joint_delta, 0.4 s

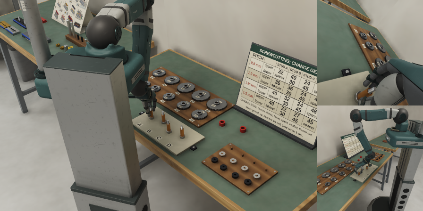R joints -2 86 122 -67 0, 383 25 44, 2 0 -100, 100 3 2, 24, tips 15 28 125, 25 66 126, 7 68 125. Torso joints 980. Base. Camera -1077 -696 1173, 75 35 -56, 36 -93 -9

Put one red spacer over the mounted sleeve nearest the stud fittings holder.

R500475525499500499t500500500i499500500m500498500
